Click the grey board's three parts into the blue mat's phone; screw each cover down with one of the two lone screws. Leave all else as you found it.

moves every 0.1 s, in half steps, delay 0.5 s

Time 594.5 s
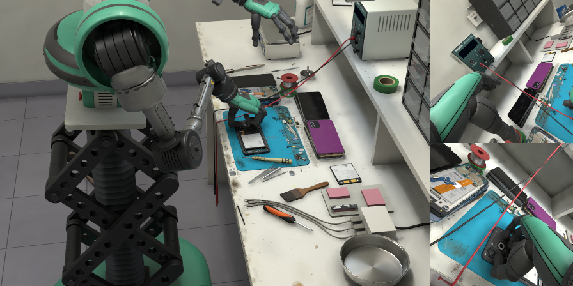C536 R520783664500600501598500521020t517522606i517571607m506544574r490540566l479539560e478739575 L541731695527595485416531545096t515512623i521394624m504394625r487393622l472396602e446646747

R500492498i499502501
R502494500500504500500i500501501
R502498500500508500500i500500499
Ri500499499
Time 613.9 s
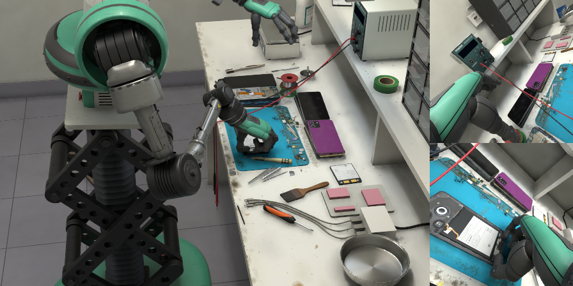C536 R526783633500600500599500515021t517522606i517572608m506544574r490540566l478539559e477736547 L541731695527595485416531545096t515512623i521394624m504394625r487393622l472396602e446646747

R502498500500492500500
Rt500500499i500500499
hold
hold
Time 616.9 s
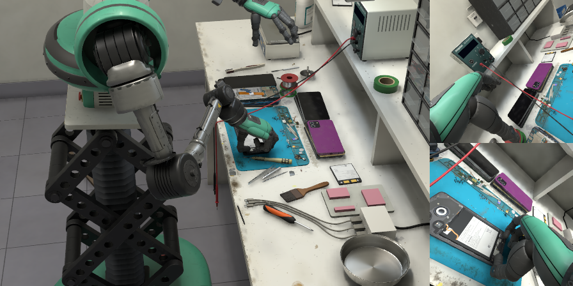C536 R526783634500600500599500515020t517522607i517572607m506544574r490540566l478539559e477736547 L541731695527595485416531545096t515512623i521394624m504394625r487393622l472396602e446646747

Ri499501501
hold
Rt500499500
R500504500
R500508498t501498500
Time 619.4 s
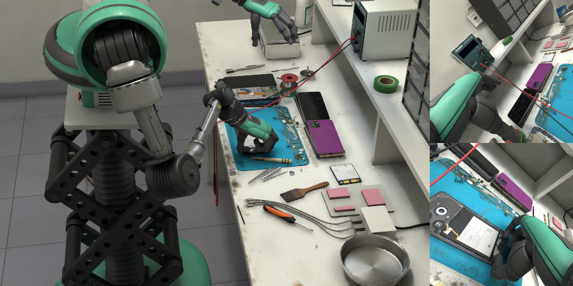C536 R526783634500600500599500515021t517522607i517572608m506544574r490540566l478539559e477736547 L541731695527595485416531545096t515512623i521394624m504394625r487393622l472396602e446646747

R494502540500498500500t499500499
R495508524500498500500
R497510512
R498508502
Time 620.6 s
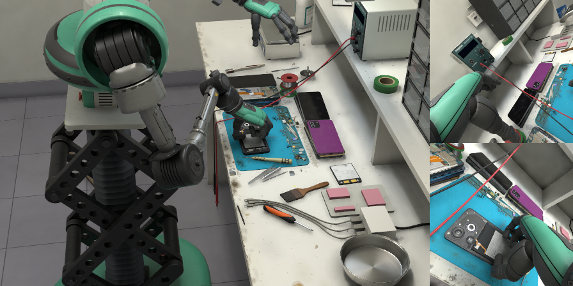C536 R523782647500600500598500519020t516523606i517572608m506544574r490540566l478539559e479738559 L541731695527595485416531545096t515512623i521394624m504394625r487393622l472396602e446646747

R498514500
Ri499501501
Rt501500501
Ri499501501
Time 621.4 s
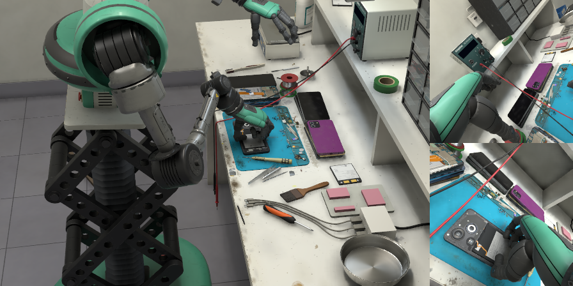C536 R524783648501600500598499519020t516523606i517571606m506544574r490540566l478539559e479738559 L540731695527595485416531545096t515512623i521394624m504394625r487393622l472396602e446646747

R498520498i499502503
Rt502498502
R498520498
hold
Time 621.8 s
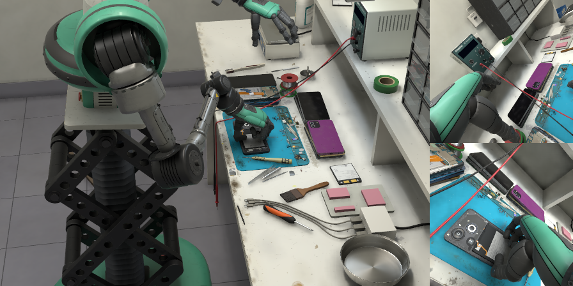C536 R524783648500600500598499519020t516523606i517571607m506544574r490540566l478539559e479738559 L541731695527595485416531545096t515512623i521394624m504394625r487393622l472396602e446646747

hold
R498524498
R498528498i499503504
hold
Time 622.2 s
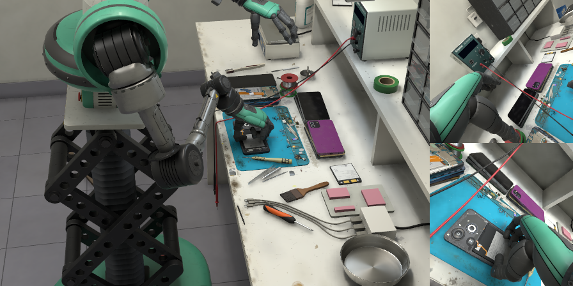C536 R524783648501600501598499519020t516523606i517571607m506544574r490540566l478539559e479738559 L540731695527595485416531545096t515512623i521394624m504394625r487393622l472396602e446646747

Rt503498503i499504504
hold
hold
R498526498
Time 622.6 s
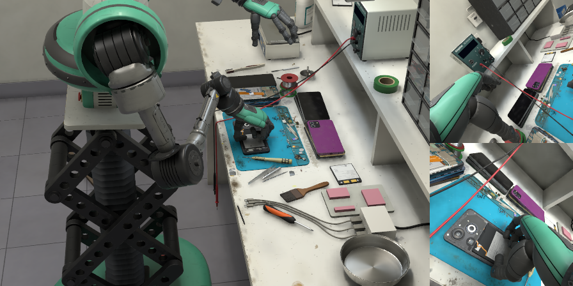C536 R524783648501600501598499519020t516522606i517571607m506544574r490540566l478539559e479738559 L540731695527595485416531545096t515512623i521394624m504394625r487393622l472396602e446646747

R498522498i499505504
R498520498i498505505
R498516498t503498503
R496514498i498506505
R496512498
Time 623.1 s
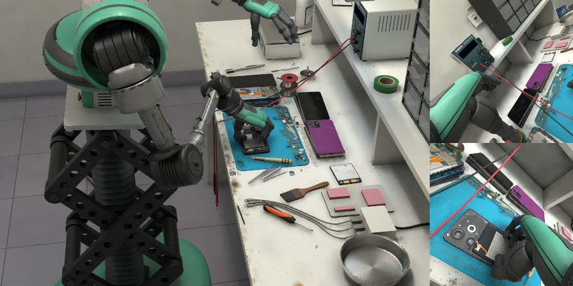C536 R524783648501600501598499519020t516522606i517571607m506544574r490540566l478539559e479738559 L540731695527595485416531545096t515512623i521394624m504394625r487393622l472396602e446646747

R498510498
R498506498i499507503
R498504498
R500500498t500499500i499506502
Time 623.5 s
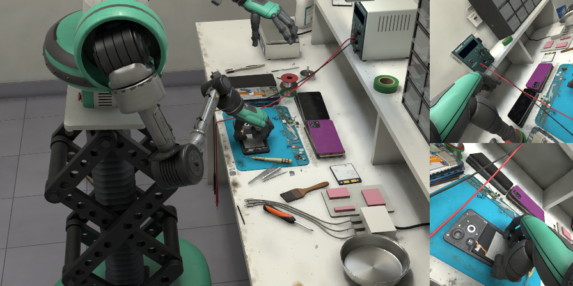C536 R524783648501600501598499519020t517522607i517570608m506544574r490540566l478539559e479738559 L540731695527595485416531545096t515512623i521394624m504394625r487393622l472396602e446646747

R500498498i499505501
R502494498t498501498
R500494500i499501499
R500494500i500497498
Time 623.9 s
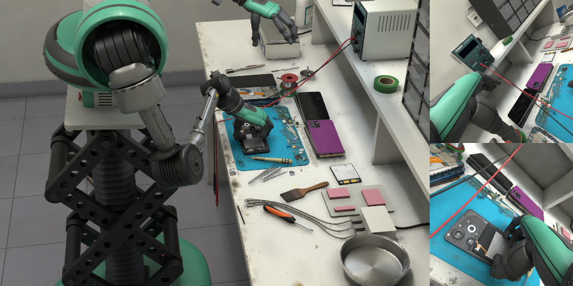C536 R524783648501600500598499519021t519521608i516572609m506544574r490540566l478539559e479738559 L541731695527595485416531545096t515512623i521394624m504394625r487393622l472396602e446646747

Ri501495497
Ri501496498
hold
Ri500499500
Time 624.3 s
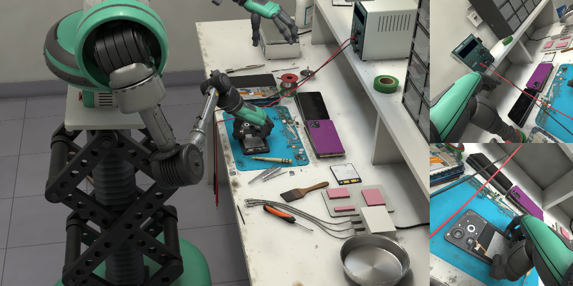C536 R524782648500600500598500519024t518521608i516577610m506544574r490540566l478539559e479738559 L541731695527595485416531545096t515512623i521394624m504394625r487393622l472396602e446646747

R500500502
R498496510
R495494518
R495496530
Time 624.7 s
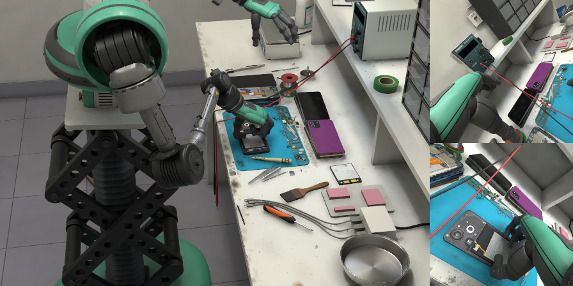C536 R524781648500600500598500519021t517522607i517572607m506544574r490540566l478539559e479738559 L541731695527595485416531545096t515512623i521394624m504394625r487393622l472396602e446646747

R492500540
R490500548e506498542
R490502552
R492502546
R492504538
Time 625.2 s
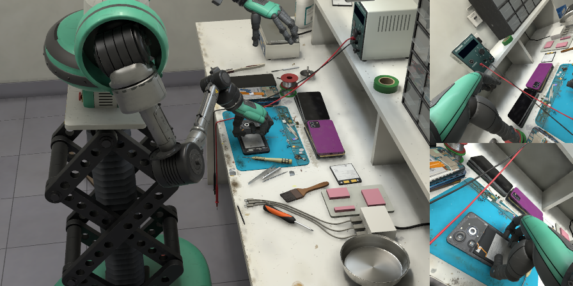C536 R523781650500600500598500519021t517522607i517572608m506544574r490540566l478539559e479739563 L541731695527595485416531545096t515512623i521394624m504394625r487393622l472396602e446646747

R495506524
R497510512
R500508502
hold
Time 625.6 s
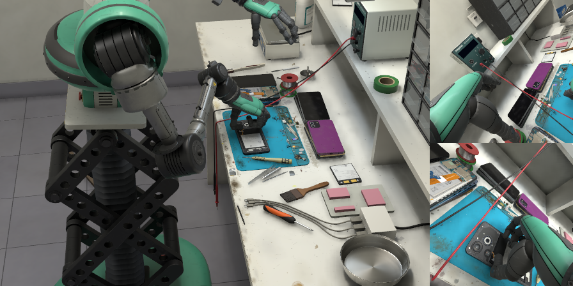C536 R521781661500600500598500519021t517522607i517572608m506544574r490540566l478539559e480738573 L541731695527595485416531545096t515512623i521394624m504394625r487393622l472396602e446646747

hold
R498502500
R498504500
R500506500
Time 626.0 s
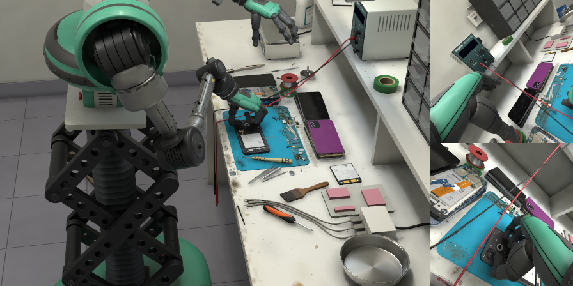C536 R521783665500600500598500519021t517522607i517572608m506544574r490540566l478539559e479738576 L541731695527595485416531545096t515512623i521394624m504394625r487393622l472396602e446646747

hold
hold
R500504498
R500502498500498500500t500501500
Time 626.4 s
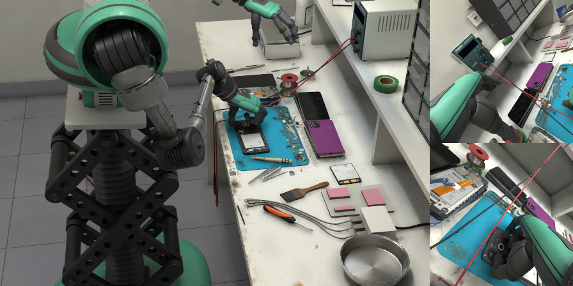C536 R521783665500600500598500519021t517522607i517572607m506544574r490540566l478539559e479738576 L541731695527595485416531545096t515512623i521394624m504394625r487393622l472396602e446646747

hold
R500502498500498500500i500500501
hold
R500502498500498500500
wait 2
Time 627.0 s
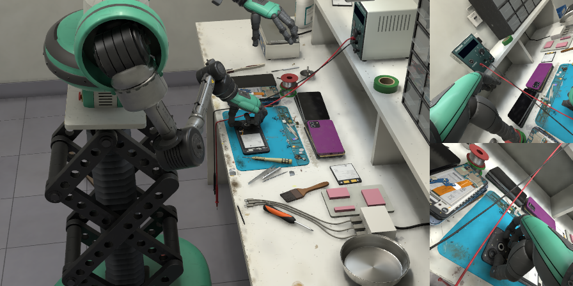C536 R521783665500600500598500519021t517522606i517572607m506544574r490540566l478539559e479738575 L541731695527595485416531545096t515512623i521394624m504394625r487393622l472396602e446646747

hold
hold
hold
R500500500t499500501
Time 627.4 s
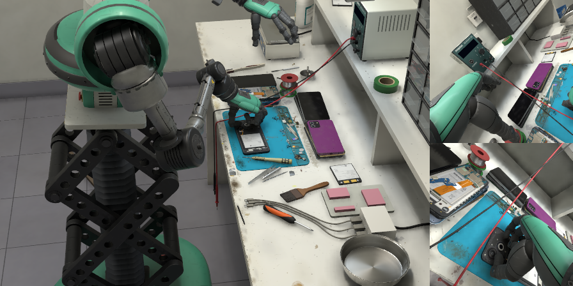C536 R521783665500600500598499521020t517522606i517572608m506544574r490540566l478539559e479738575 L541731695527595485416531545096t515512623i521394624m504394625r487393622l472396602e446646747

hold
R500494498
R502488496500496500500t500499500
R503482488500482500500
R505478480500464500500
R507476468500448500500
R510476460500436500500
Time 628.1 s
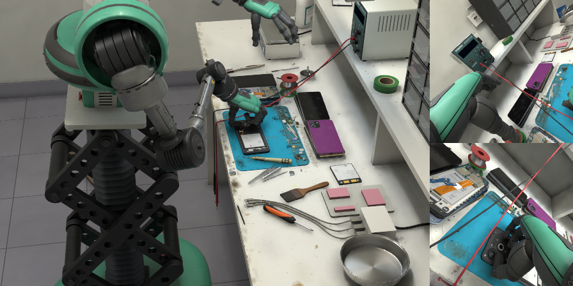C536 R521782665500600500598500521020t516522607i517572608m506544574r490540566l478539559e479738575 L541731695527595485416531545096t515512623i521394624m504394625r487393622l472396602e446646747

R508482462500430500500e546464418
R507490472500428502500e549458430
R505494478500428502500e549454444
R505496480500430500500
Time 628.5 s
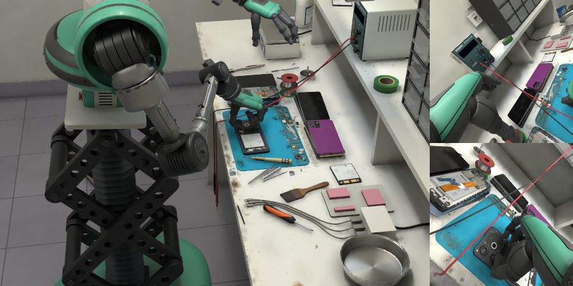C536 R522778661500600500590500544021t516522607i517572608m506544574r490540566l478539559e483737565 L541731695527595485416531545096t515512623i521394624m504394625r487393622l472396602e446646747

R505498480500430500500
R505500482500430502500
R505498484500434502500
R505498484500442502500
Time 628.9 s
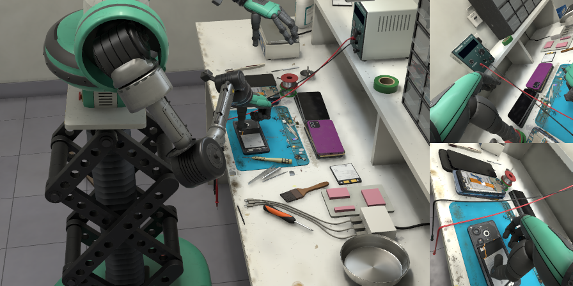C536 R523776654500600500556500583021t516522607i517572608m506544574r490540566l478539559e493728550 L541731695527595485416531545096t515512623i521394624m504394625r487393622l472396602e446646747

R505500488502454502500
R502500492502468502500
R500500496500482500500
hold
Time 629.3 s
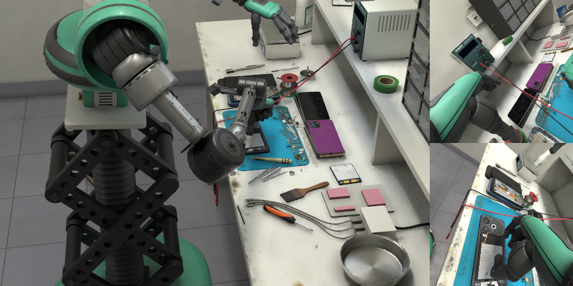C536 R524776650501600500508500600021t516522607i517572608m506544574r490540566l478539559e502719545 L541731695527595485416531545096t515512623i521394624m504394625r487393622l472396602e446646747

hold
hold
R500506500
R500514500
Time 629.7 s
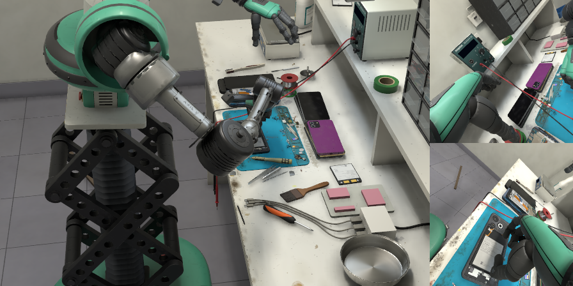C536 R524776648500600501483500598021t516522607i517572608m506544574r490540566l478539559e505716546 L541731695527595485416531545096t515512623i521394624m504394625r487393622l472396602e446646747

R498522500
R498526500500498500500
R500524500
R500522500
R500516500
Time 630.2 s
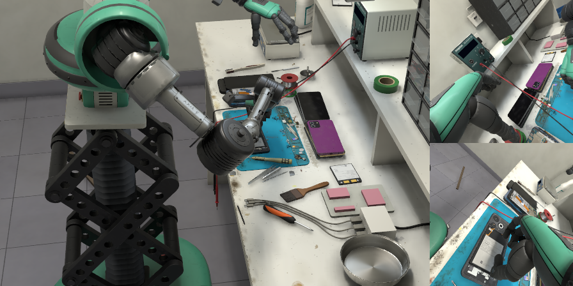C536 R524777648500600500482500598021t516522607i517572608m506544574r490540566l478539559e505716546 L541731695527595485416531545096t515512623i521394624m504394625r487393622l472396602e446646747

R500508500
R500504500
R500506498
R500506498i500501500
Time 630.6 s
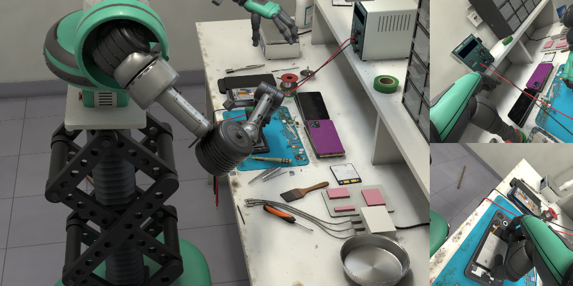C536 R524782648500600500481500598021t516522607i517572608m506544574r490540566l478539559e504718547 L541731695527595485416531545096t515512623i521394624m504394625r487393622l472396602e446646747

hold
Rt501501500
hold
hold
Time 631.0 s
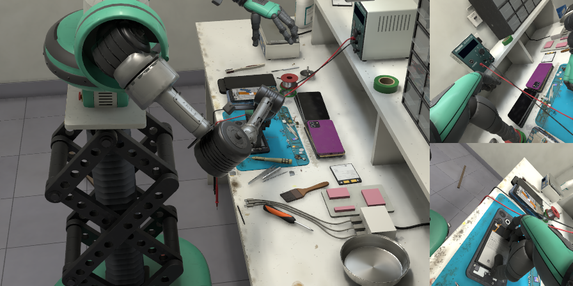C536 R524784648500600501482499598021t516522607i517571607m506544574r490540566l478539559e503718548 L541731695527595485416531545096t515512623i521394624m504394625r487393622l472396602e446646747

R498508500
R498512500i499500501
R498512498
R500512498i499501502
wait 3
Rt501500501
R500514496
R500514496498498500500i499501503
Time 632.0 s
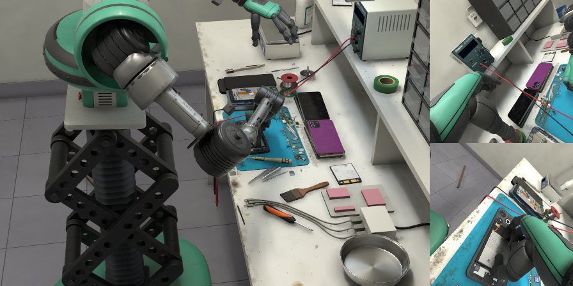C536 R524784648500600501481499598020t517522606i517571607m506544574r490540566l478539559e503718548 L541731695527595485416531545096t515512623i521394624m504394625r487393622l472396602e446646747

R500516496
hold
Rt500500501
Rt500500501i499502503
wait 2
R500512496
R500508496t500500501i499503503
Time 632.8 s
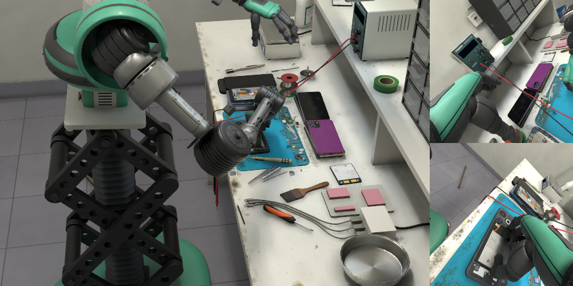C536 R524784649500600501481499598020t517522606i517571607m506544574r490540566l478539559e504718548 L540731695527595485416531545096t515512623i521394624m504394625r487393622l472396602e446646747

R500506496
R500502496498502500500
R500494496498512500500
R500486498500524500500
R500484504500538500500t500500499i500501500
R498486508500550500500i501499498
R495490512500558500500i501498497
R495494514500564500500
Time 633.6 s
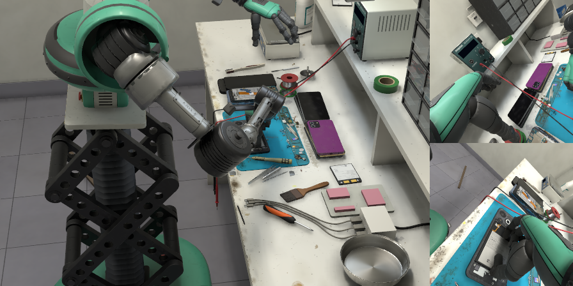C536 R524783648500600500482500598021t517522607i516572609m506544574r490540566l478539559e503718547 L541731695527595485416531545096t515512623i521394624m504394625r487393622l472396602e446646747

R495498514500568500500
R495498514500570500500
R495500516500568500500
R495500516500568498500e458540548
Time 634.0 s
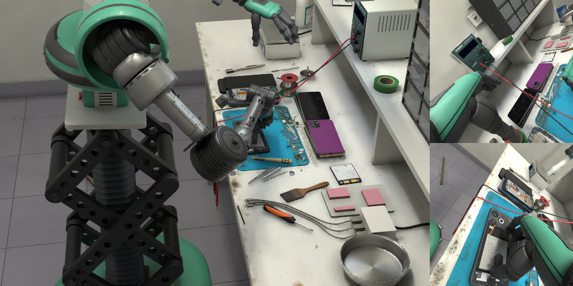C536 R524780649500600500513500599021t517522606i517573609m506544574r490540566l478539559e499721545 L541731695527595485416531545096t515512623i521394624m504394625r487393622l472396602e446646747

R495500516498568498500e461536554
R495500518498568500500e463532564
R493504528498560500500
R490506538498550500500
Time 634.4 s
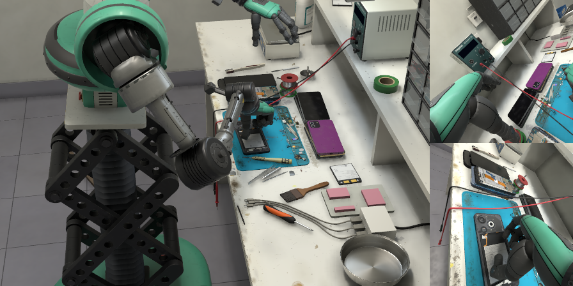C536 R523780652499600500559500581021t517522606i517572607m506544574r490540566l478539559e489731550 L541731695527595485416531545096t515512623i521394624m504394625r487393622l472396602e446646747

R488508539498536500500
R490508536500526500500
R493510522
R496512510500504500500
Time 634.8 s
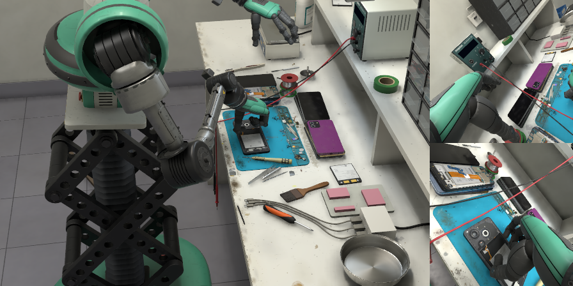C536 R523780656500600501590500543021t517522606i517572607m506544574r490540566l478539559e481737563 L541731695527595485416531545096t515512623i521394624m504394625r487393622l472396602e446646747

hold
hold
hold
R502500500
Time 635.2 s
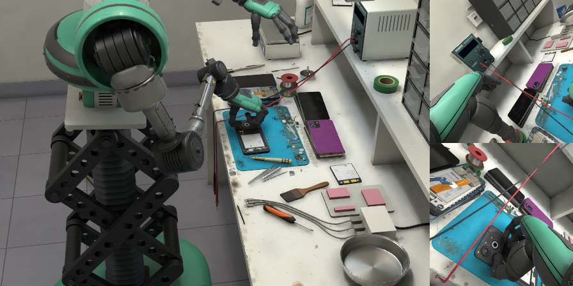C536 R521781664500600500598500519021t517522606i517572607m506544574r490540566l478539559e478739575 L541731695527595485416531545096t515512623i521394624m504394625r487393622l472396602e446646747

R504502500
R504504500
R502504500
hold
hold
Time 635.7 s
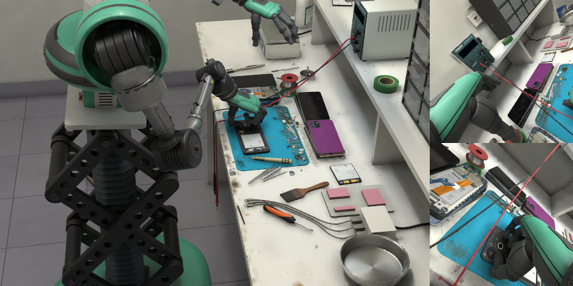C536 R520782665500600500598500519021t517522606i517572607m506544574r490540566l478539559e478739575 L541731695527595485416531545096t515512623i521394624m504394625r487393622l472396602e446646747

R500502498i499500501
hold
hold
hold
hold
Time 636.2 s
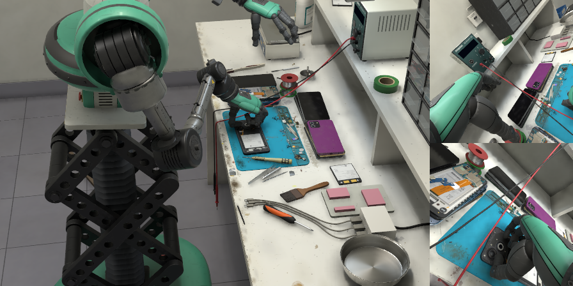C536 R521783665500600500598500519021t517522606i517571607m506544574r490540566l478539559e478739576 L541731695527595485416531545096t515512623i521394624m504394625r487393622l472396602e446646747

Ri499501501
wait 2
R500504498500498500500t499500501
R500504498500498498500
R498504498498498498500
R498506498498498498500
hold
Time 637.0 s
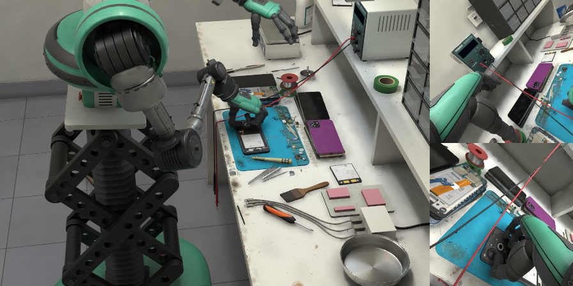C536 R521783664500600500598500519021t517522606i517571607m506544574r490540566l478539559e478739575 L541731695527595485416531545096t515512623i521394624m504394625r487393622l472396602e446646747

hold
hold
hold
R500508496
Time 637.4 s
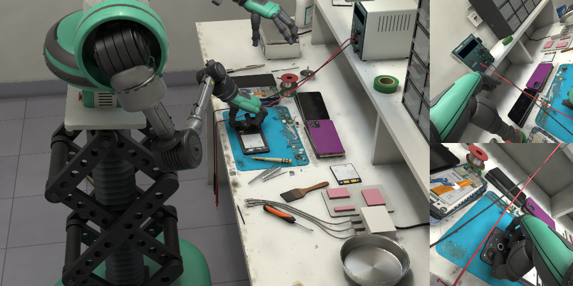C536 R521783664501600500598499520020t517523606i517572608m506544574r490540566l478539559e478739575 L541731695527595485416531545096t515512623i521394624m504394625r487393622l472396602e446646747

R498510496
hold
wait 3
R498510496t500498500
R498510496500502502500
